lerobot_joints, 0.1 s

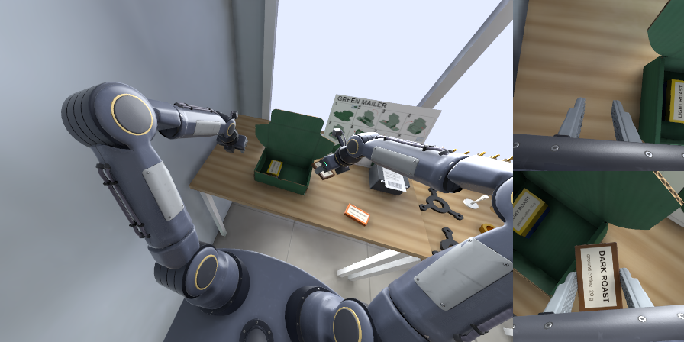R joints 1 33 18 96 -30 40 -8, 544 -98 902, 29 24 -93, 63 -78 0, 55. L joints 0 22 -6 104 -29 29 13, 536 279 901, 43 1 -90, 1 -100 0, 35. Torso joints 440. Base. Camera 44 24 1447, 58 20 -79, 32 -95 0
{"right_j1.pos": 1.0, "right_j2.pos": 33.4, "right_j3.pos": 18.1, "right_j4.pos": 95.7, "right_j5.pos": -30.3, "right_j6.pos": 40.2, "right_j7.pos": -7.9, "right_grip.pos": 50, "left_j1.pos": 0.4, "left_j2.pos": 22.1, "left_j3.pos": -5.8, "left_j4.pos": 103.6, "left_j5.pos": -29.2, "left_j6.pos": 29.5, "left_j7.pos": 13.3, "left_grip.pos": 32, "t1.pos": 439.9, "forward.pos": 0.0, "left.pos": 0.0, "turn_left.pos": 0.0}

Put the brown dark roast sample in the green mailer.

{"right_j1.pos": -17.3, "right_j2.pos": 34.7, "right_j3.pos": 5.9, "right_j4.pos": 96.8, "right_j5.pos": -36.2, "right_j6.pos": 38.6, "right_j7.pos": 24.4, "right_grip.pos": 48, "left_j1.pos": 0.4, "left_j2.pos": 22.2, "left_j3.pos": -5.8, "left_j4.pos": 103.5, "left_j5.pos": -29.2, "left_j6.pos": 29.5, "left_j7.pos": 13.2, "left_grip.pos": 32, "t1.pos": 439.9, "forward.pos": 0.0, "left.pos": 0.0, "turn_left.pos": 0.0}
